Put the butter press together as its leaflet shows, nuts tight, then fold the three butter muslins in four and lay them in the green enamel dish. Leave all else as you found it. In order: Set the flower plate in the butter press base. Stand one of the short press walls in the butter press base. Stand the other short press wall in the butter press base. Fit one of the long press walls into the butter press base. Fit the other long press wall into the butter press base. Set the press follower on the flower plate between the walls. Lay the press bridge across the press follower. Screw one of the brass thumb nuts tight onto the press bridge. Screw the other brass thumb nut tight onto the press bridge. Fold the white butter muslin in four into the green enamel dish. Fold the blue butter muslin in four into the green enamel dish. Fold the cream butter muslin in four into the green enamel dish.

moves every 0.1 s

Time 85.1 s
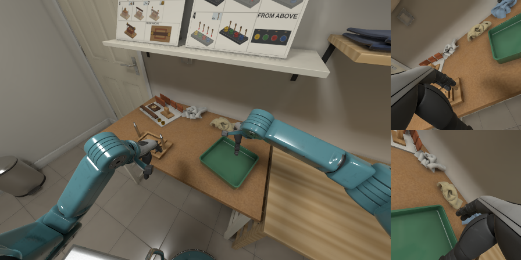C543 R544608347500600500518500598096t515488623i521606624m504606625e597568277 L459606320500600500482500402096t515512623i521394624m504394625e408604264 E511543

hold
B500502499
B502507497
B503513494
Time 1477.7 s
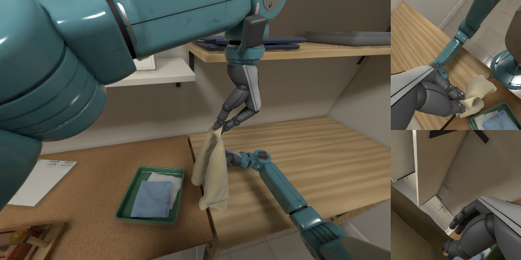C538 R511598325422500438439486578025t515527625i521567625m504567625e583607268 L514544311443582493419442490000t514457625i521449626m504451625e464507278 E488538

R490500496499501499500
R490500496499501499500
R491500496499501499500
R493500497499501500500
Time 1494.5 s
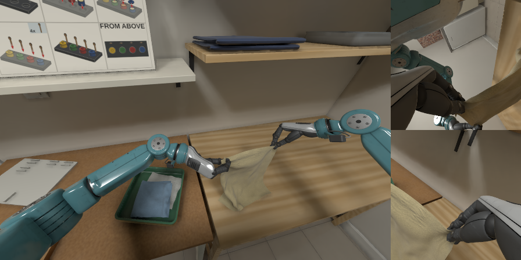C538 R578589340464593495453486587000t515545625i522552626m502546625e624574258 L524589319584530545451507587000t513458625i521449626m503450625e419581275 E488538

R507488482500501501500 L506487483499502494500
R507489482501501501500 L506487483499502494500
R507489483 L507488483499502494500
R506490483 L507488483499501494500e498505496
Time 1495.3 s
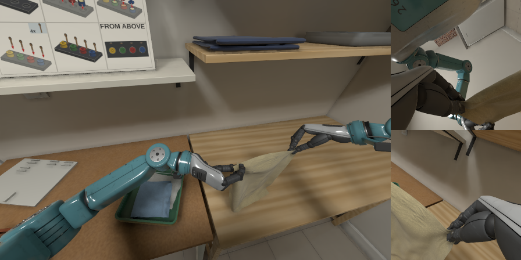C538 R583580326462592498454483587000t515545625i522552626m502546625e623580248 L530578306590517541456518588000t513458625i521449626m503450625e419586271 E488538

R503496492 L503495492
R502497494 L502496494500501498500
L501498497
hold
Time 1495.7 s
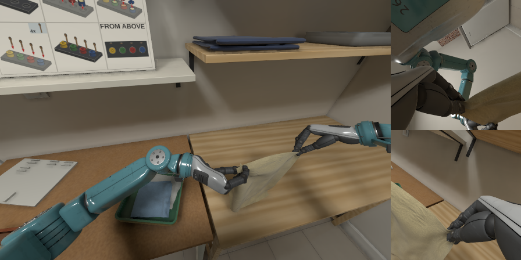C538 R584579324462592498454483587000t515545625i522552626m502546625e623580247 L531576303591515540458520589000t514458625i521449626m503450625e419587271 E488538

R500500500
hold
hold
R500500500500501500500
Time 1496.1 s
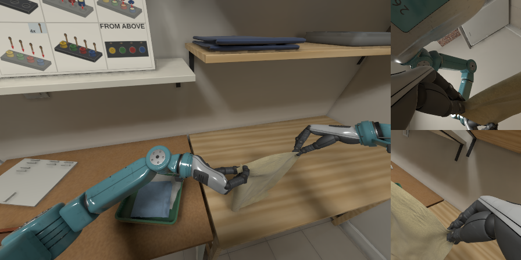C538 R584579324462592497454483587000t515545625i522552626m502546625e623580247 L531576303591515540458520589000t514458625i521449626m503450625e419587271 E488538

hold
hold
hold
hold
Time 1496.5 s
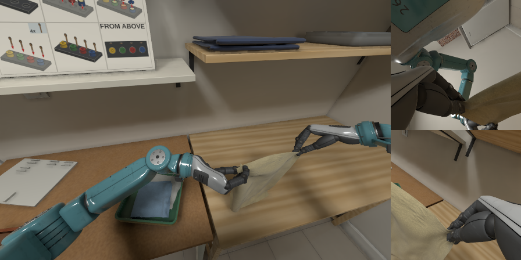C538 R584579324462592498455483587000t515545625i522552626m502546625e623580247 L531576303591515540458520589000t514458625i521449626m503450625e419587271 E488538

hold
hold
L500500499500500501500
R500499500 L500499499501500503500
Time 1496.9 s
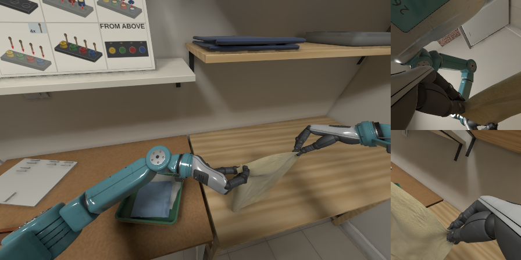C538 R584579324462592498454483587000t515545625i522552626m502546625e623580247 L531576303591515540458520589000t514458625i521449626m503450625e419587271 E488538

R501498499 L501498499503500504500
R501497498501500500500 L501498498504500505500
R501497498 L501498498504500507500
R501496498 L501497498505500508500
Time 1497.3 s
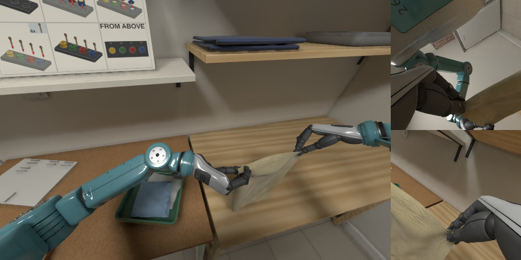C538 R585578323462592499454483587000t515545625i522552626m502546625e623581247 L531576302589520541457512589000t513458625i521449626m503450625e418582274 E488538

R501496498 L501496497506500509500e495475514
R501495497 L501496497506500510500e495471514
R502495497501500501500 L501496497507500511500
R502496497 L501496497507500511500
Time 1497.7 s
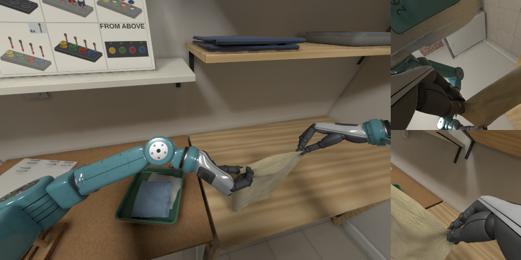C538 R585576322461592499455482587000t515545625i522552626m502546625e623580247 L532575301585529543456497590000t513458625i521450626m503450625e416571280 E488538

R502497497 L502497496507500511500
R501496497 L502497496507501511500
R501496497500501500500 L502497496507501512500
R502496497 L502497496507500512500
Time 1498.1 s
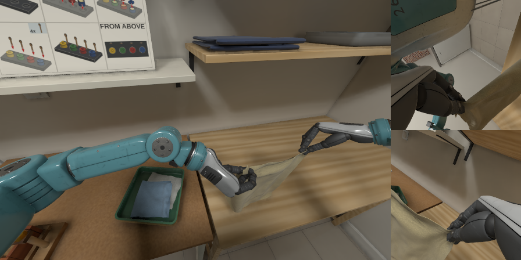C538 R586574321461592500455481587000t515545625i522552626m502546625e623581246 L532574300580538546458481589000t513457625i521450626m503450625e417558284 E488538

R502497496501500500500 L502498496507500511500
R502497496 L502499496507500511500
R501497497 L502499496507501511500
R501497497 L502499496506502511500e512473505
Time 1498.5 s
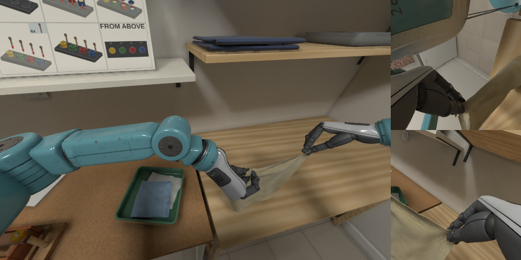C538 R587573319461592501455480587000t515545625i522552626m502546625e623581246 L533573298573546550463465586000t513457625i521450626m503450625e421547287 E488538

R502497496500501501500 L502499496506504511500
R502497496 L502499497506505511500
R502498496501500500500 L502499496505505511500
R502498497501500500500 L502499496505505511500
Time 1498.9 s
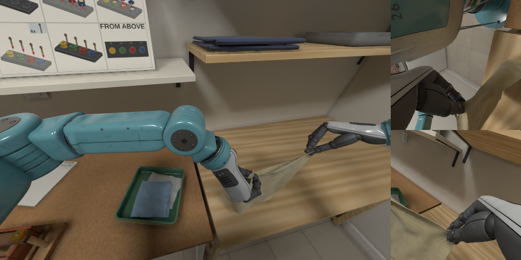C538 R587572318460592501456479587000t515545625i522552626m502546625e622582245 L534573297568553550475453585000t513457625i521450626m503449625e427538289 E488538

R502498496 L502499497506505511500
R502498496 L502499496505506511500
R501498496 L502499495505506511500
R501498496501500500500 L502499496506505511500
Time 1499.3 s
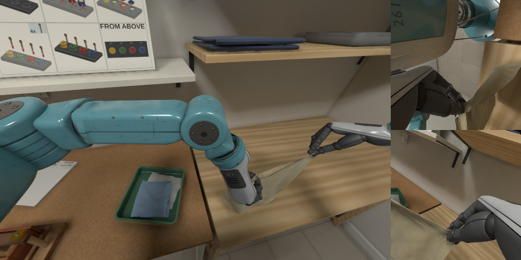C538 R588571316460592502456479587000t515545625i522552626m502546625e622582244 L534573295563560549490443582000t512458625i521450626m503449625e434531289 E488538

R502498496 L502500496506505511500
R502498496 L502500496505505510500
R502499497500500501500 L502500496504505509500
R502499497 L502500497504504509500
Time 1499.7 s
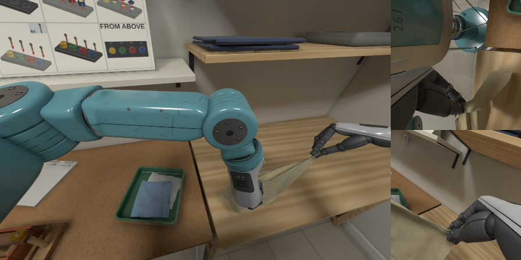C538 R589570314460591503456478587000t515545625i522552626m502546625e622583243 L535573293558565549505437577000t512458625i521450625m503449625e441526289 E488538

R502499497 L501500497504503508500
R501499498501501500500 L501500497503503506500
R501500499 L500500498502502504500
R501500499 L500500499502501503500
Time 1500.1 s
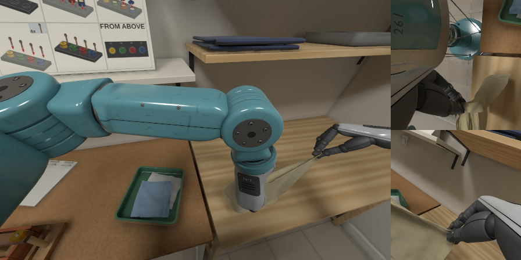C538 R589570313459591504457477587000t515545625i522552626m502546625e621584243 L535573292554568550514434574000t512458625i521450625m503449625e446523288 E488538

L500500499501501502500
hold
hold
hold
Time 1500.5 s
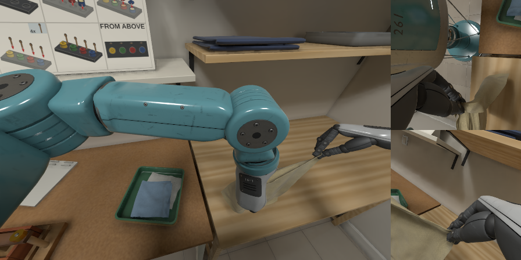C538 R589570313459591504457477587000t515545625i522552626m502546625e621584243 L535573292553568550516434573000t512458625i521450625m503449625e447522287 E488538

hold
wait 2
L499500500499499499500
R500499500 L499500500498497498500
R500498500 L500500500497496497500
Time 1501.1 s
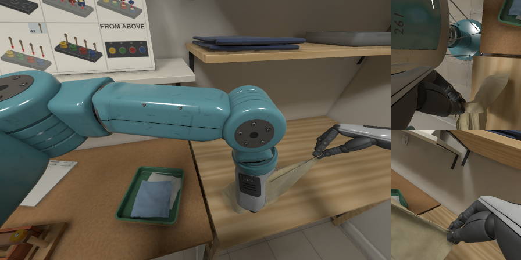C538 R589570313459591504457477587000t515545625i522552626m502546625e621584243 L535573292553568550513435575000t512458625i521450625m503449625e446523288 E488538

R500497500 L500500500496495496500e492502501
R500497500 L500501499495493494500
R500497500 L499501499495492494500
R500497500 L499502499494491493500
